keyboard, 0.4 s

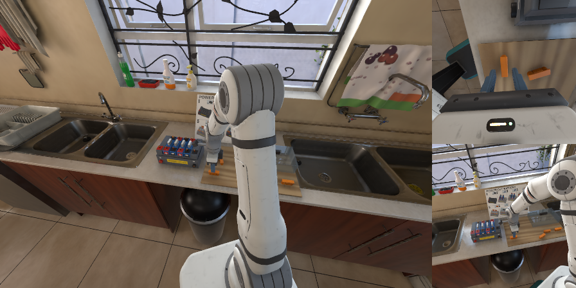R -12 604 513, 0 100 0, 13 0 99, 36. Base. Camera 673, 0 66 75, 100 0 0

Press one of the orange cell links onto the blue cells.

> d1 f6 s1 e1
